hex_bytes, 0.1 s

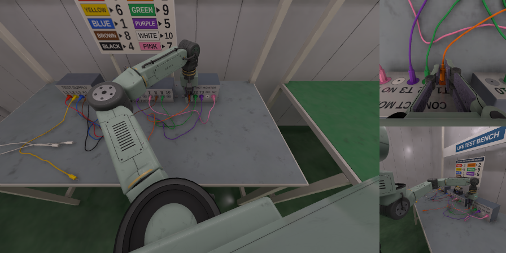R -3 462 564, 0 100 -1, -100 0 -1, 11. Base. Head -18 52. Camera 524, 0 79 62, 100 0 0

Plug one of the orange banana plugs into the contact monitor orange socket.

7E47FF7FE800800800FF77FC802800800800
